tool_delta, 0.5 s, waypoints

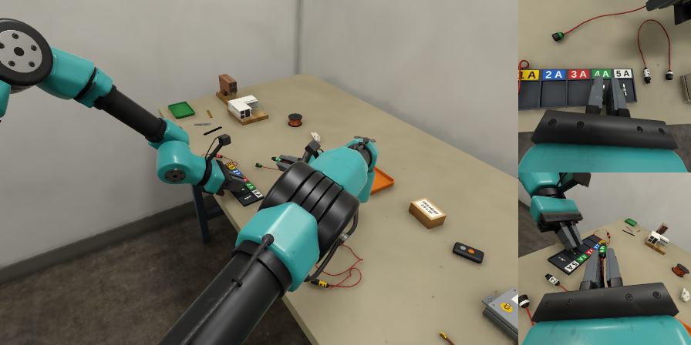R 46 505 728, -85 2 53, 45 -50 74, 9. L -80 567 729, 76 58 29, 36 0 -93, 10. Camera 600, -2 59 81, 100 4 0

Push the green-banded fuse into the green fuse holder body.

R500500500500500500491 L494500504500500500500
